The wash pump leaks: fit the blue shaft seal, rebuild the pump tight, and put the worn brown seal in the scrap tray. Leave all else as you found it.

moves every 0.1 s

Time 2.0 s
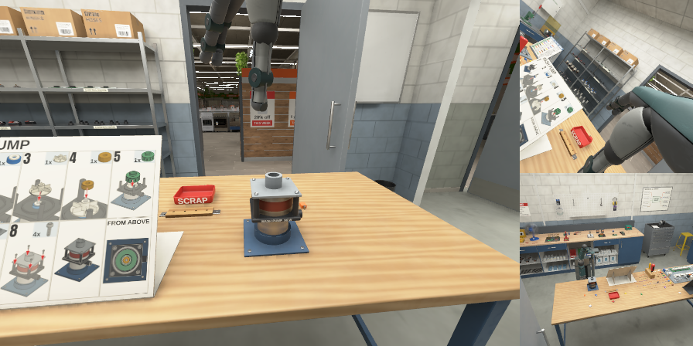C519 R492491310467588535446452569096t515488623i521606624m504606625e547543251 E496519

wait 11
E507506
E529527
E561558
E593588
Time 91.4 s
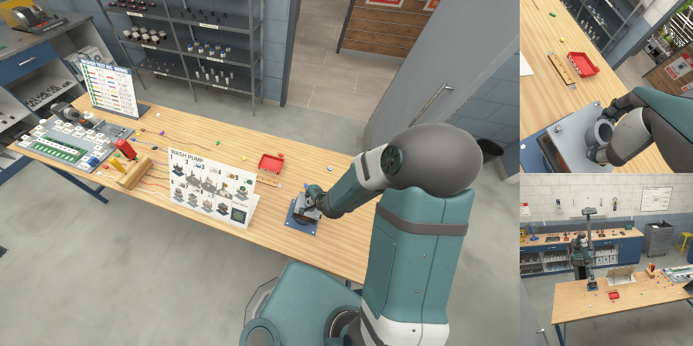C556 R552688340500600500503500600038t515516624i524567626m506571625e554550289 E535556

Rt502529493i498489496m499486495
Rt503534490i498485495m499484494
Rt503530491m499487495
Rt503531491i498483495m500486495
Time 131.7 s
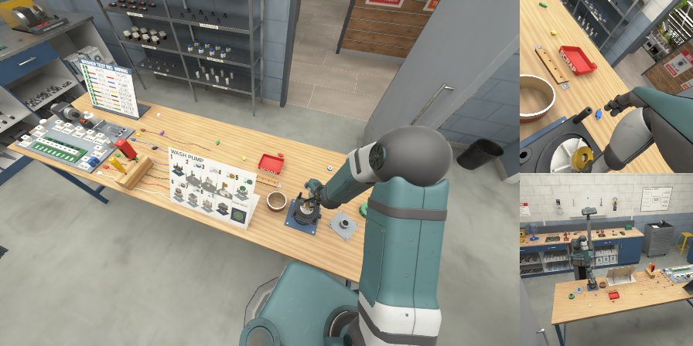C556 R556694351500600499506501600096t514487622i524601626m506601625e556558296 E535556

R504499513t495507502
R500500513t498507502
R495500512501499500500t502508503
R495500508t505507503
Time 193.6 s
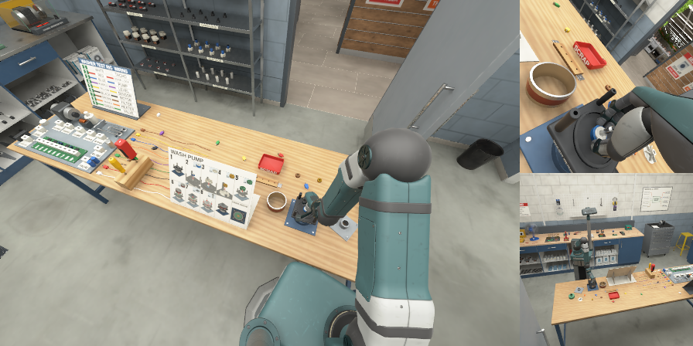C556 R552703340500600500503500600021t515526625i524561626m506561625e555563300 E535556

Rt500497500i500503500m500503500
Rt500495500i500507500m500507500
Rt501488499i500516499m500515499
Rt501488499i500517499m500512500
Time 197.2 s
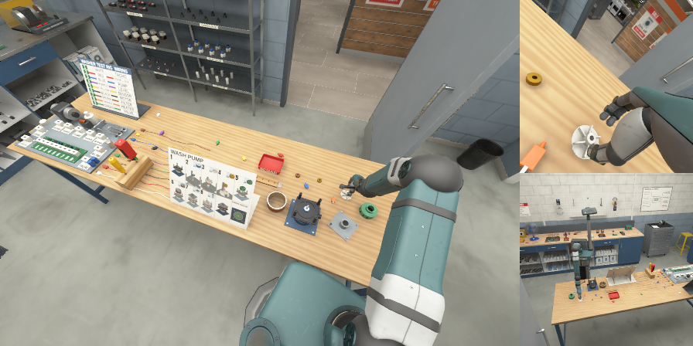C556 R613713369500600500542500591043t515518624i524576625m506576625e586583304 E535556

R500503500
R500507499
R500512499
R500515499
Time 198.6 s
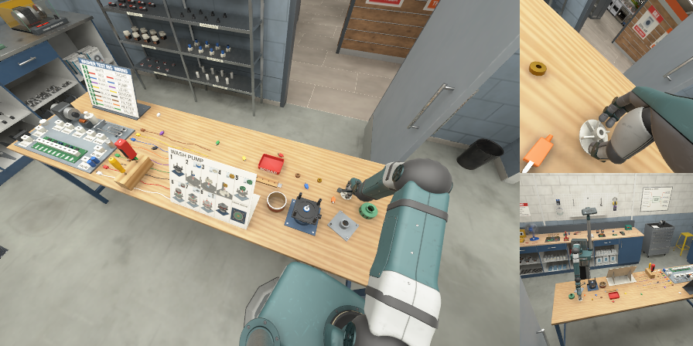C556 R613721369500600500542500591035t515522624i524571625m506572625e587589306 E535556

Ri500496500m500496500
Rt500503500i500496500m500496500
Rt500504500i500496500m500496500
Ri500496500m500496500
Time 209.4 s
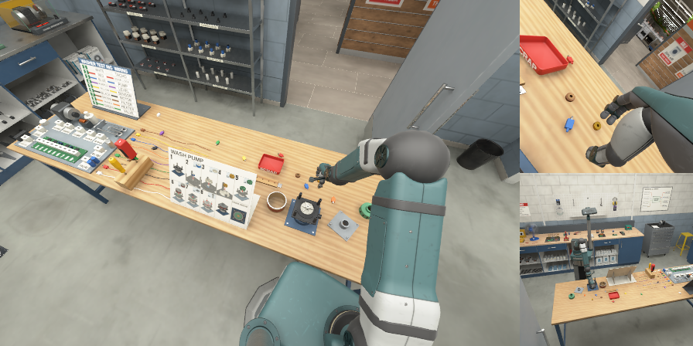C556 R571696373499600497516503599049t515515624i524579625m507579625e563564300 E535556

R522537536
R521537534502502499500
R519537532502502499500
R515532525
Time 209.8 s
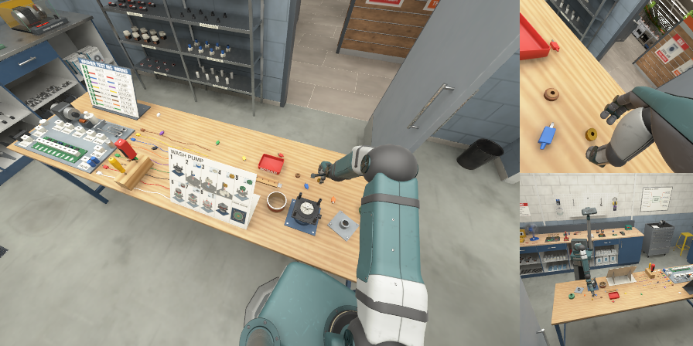C556 R579711387500600499519501598049t515515624i524579625m507579625e567583310 E535556

R511525517501501500500
R506514509
hold
hold
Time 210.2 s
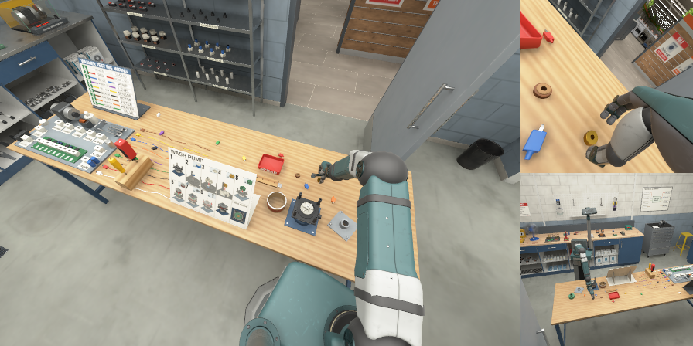C556 R581716391500600499520501598049t515515624i524579625m507579625e569591312 E535556

hold
R500507500
R501514500
R501518500
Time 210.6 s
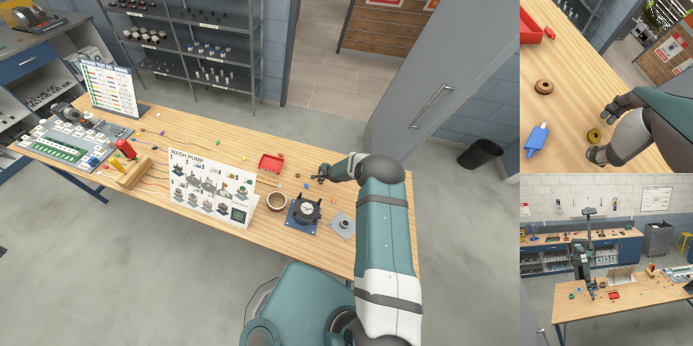C556 R581720391500600500520500598049t515515624i524579625m507579625e569594313 E535556

R500517500
R500511500
hold
hold
hold
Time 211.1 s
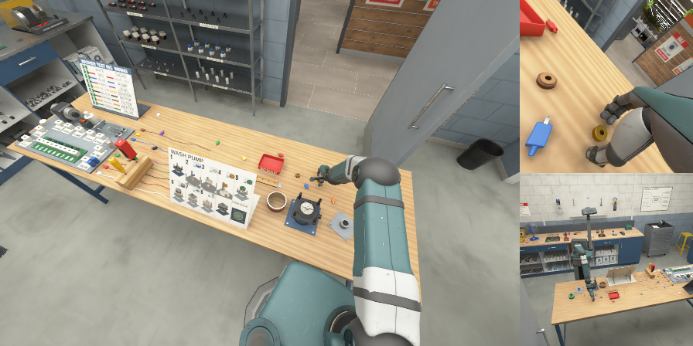C556 R581724391500600500520500598049t515515624i524579625m507579625e569598314 E535556

hold
Rt500504500i500495500m500495500
hold
Rt500504500i500495500
Rt500504500i500496500m500496500
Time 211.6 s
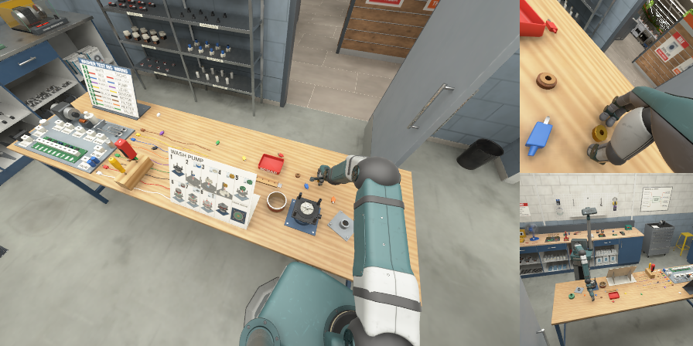C556 R581724391500600500520500598040t516519624i524574625m507574625e569598314 E535556

Rt499504500i500496500m500496500
Ri500496500m500496500
Rt500504500i500496500m500496500
Rt500504500i500496500m500496500
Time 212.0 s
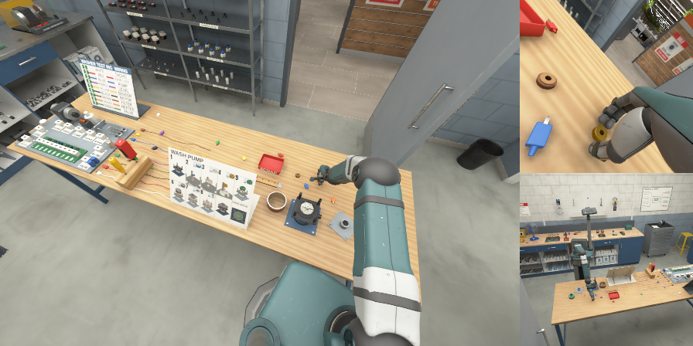C556 R581724391500600500520500598031t515523624i524569625m507569625e569598314 E535556

Rt500504500i500496500m500496500
Rt500504500i500496500m500496500
Rt500504500i500496500m500496500
Rt500504500i500496500m500496500
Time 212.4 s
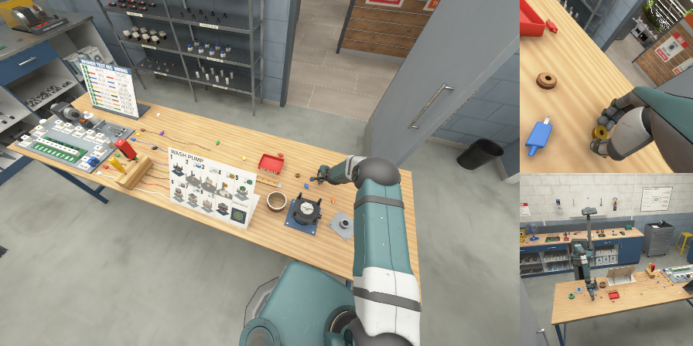C556 R581724391500600500520500598022t515527624i524564625m507564625e569598314 E535556

Rt500504500i500496500m500495500
Rt500502500i500496500m499500500
Rt500499500i500495500m500501500
R500500500500500500500t500504499i500499500m500498499
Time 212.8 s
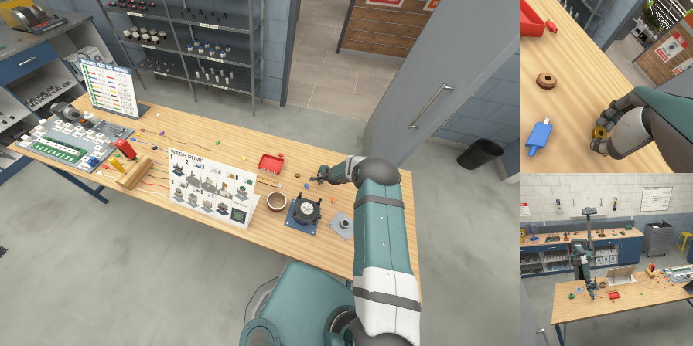C556 R581724391500600500520500598020t515527625i524561626m506564625e569598314 E535556

Rt501510497i499497498m500494498
Rt501511497
Rt501509498m500496499
Rt500510498i499496499m500495499
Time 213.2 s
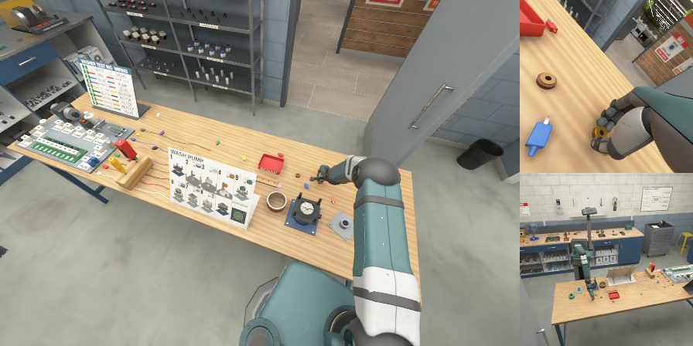C556 R581724391500600500520500598018t516530624i524561625m507562625e569598314 E535556

Rt500511497m499494498
hold
hold
Ri499495499
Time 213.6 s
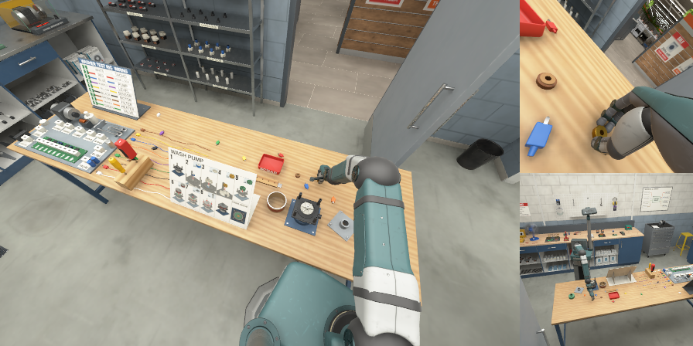C556 R581724391500600500520500598017t515530624i524561625m506562625e569598314 E535556

hold
hold
hold
hold
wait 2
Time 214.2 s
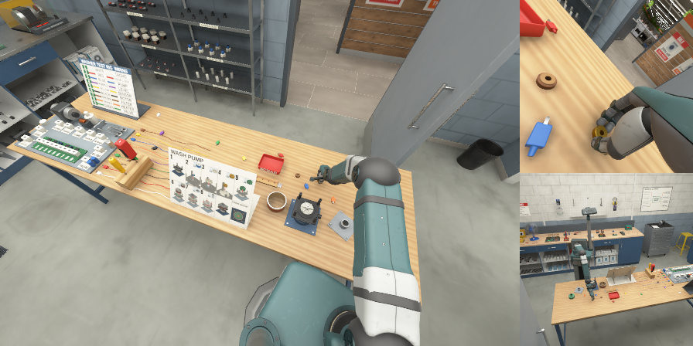C556 R581724391500600500520500598017t515530624i523561625m506562625e569598314 E535556

R500490499
R499479498
R496468493t500512497i499494498m500493497
R492462486500499500500
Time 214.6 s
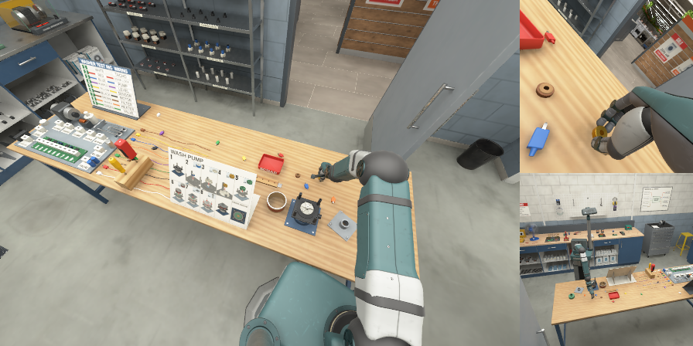C556 R580714389500600500520500598017t515530624i523561625m506562625e568590312 E535556

R486461476500498500500
R481464467500498500500t501514496i499494498m500492497
R479466462499497500500t501515496
R478467461499497500500
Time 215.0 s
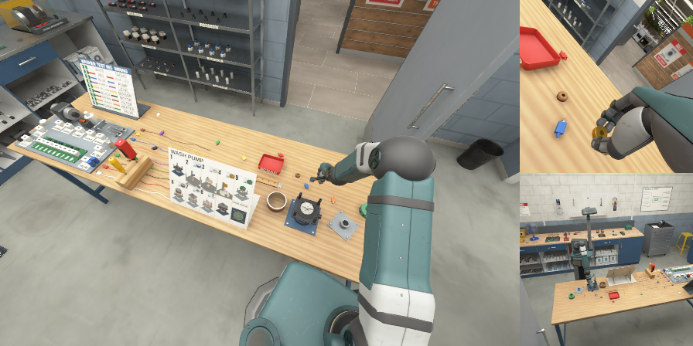C556 R572699375500600501516499599016t515530624i523561625m506562625e565571305 E535556

R478468461499497500500
R477470461499497500500
R475473459499496500500
R474478457499496500500
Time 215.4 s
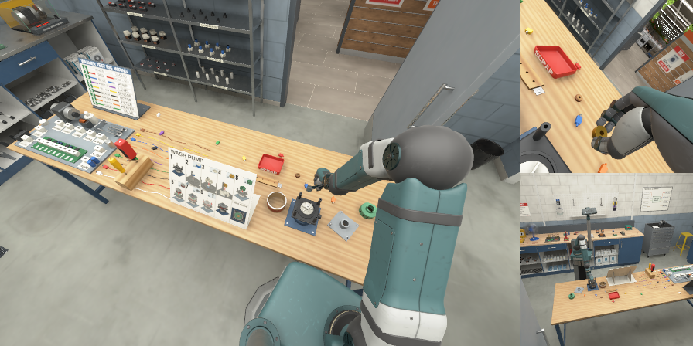C556 R563687358500600501511499599016t515530624i523561625m506562625e560555294 E535556

R475483456499496500500
R475489458499495500500
R479499466499496500500
R484509475499497500500
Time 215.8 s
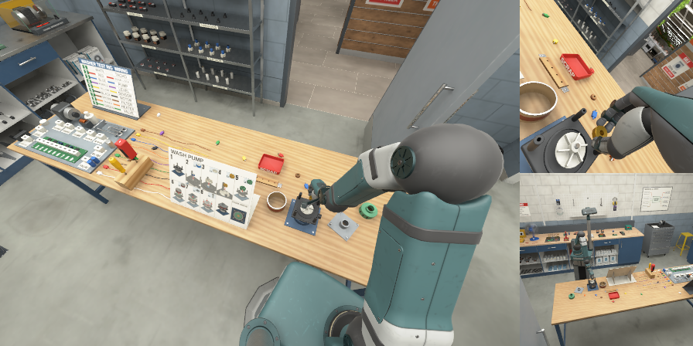C556 R554684342500600500505500600016t515530624i523561625m506562625e555547286 E535556

R491518486499498500500
R495521494
R498514498
hold
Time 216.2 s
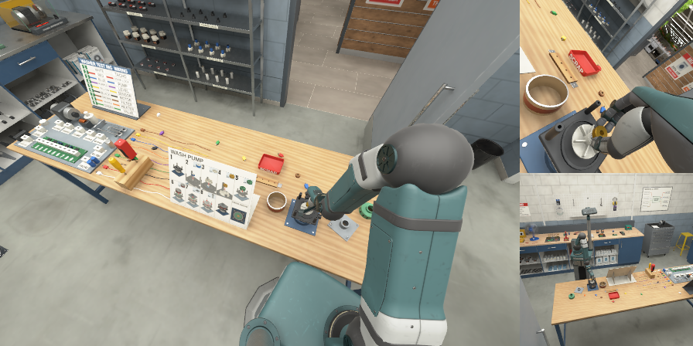C556 R552690339500600500503500600016t515530624i523561625m506562625e554552290 E535556

hold
hold
hold
R500502500
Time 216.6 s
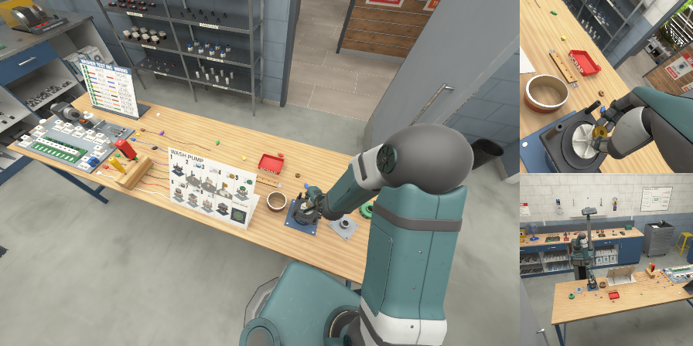C556 R552690339500600500503500600016t515530624i523561625m506562625e554552290 E535556

R500505500
R500506500
R500506500
R500506500
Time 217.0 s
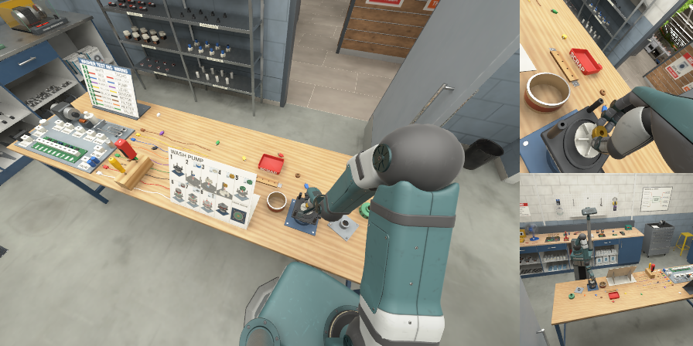C556 R552693339500600500503500600016t515530624i523561625m506562625e554553292 E535556

R500505500
hold
R500500500500500500500
hold
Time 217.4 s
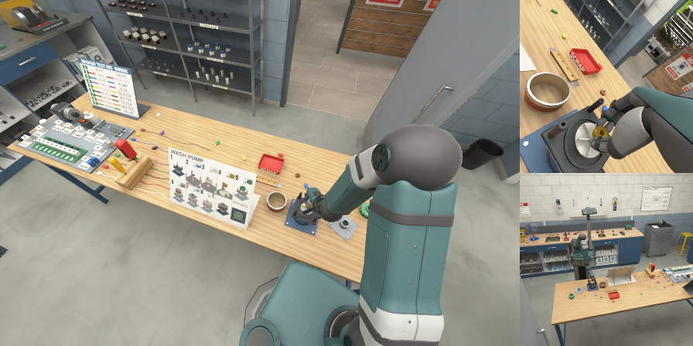C556 R552693339500600500503500600016t515530624i523561625m506562625e554554293 E535556

hold
hold
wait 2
R501501500500506504500t500515496
R502501500501512508500
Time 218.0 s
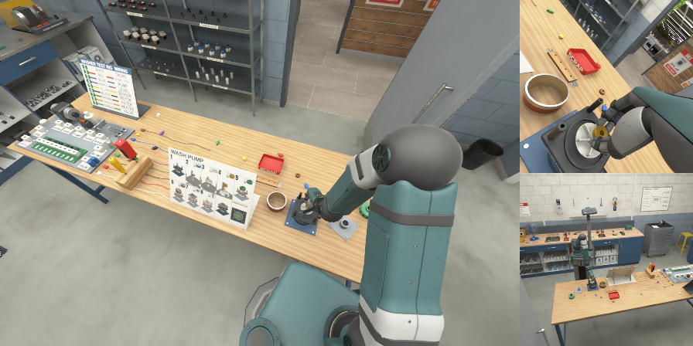C556 R552693339496600500509500600016t514530624i523561625m506562625e555554293 E535556

R502501500502516511500
R502501499502517512500
R502501499503516511500
R502501499503514510500
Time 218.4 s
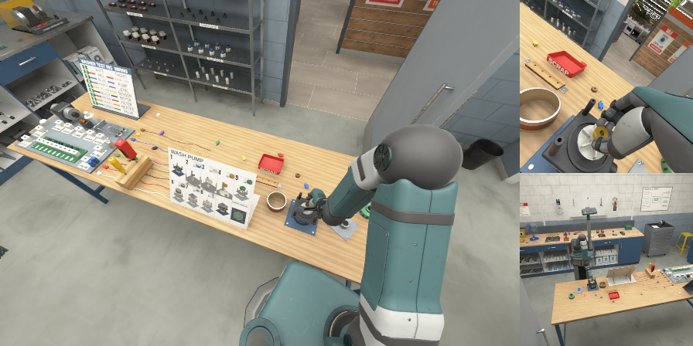C556 R552693339481598506531500595016t514530624i523560625m506562625e556555294 E535556

R501501499502509506500
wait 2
Rt502511497i500496499m500494498
Rt500504499i500499499m500498499
R500501500t500499500i500501500m500501500
Rt500497500i499503500m500503500
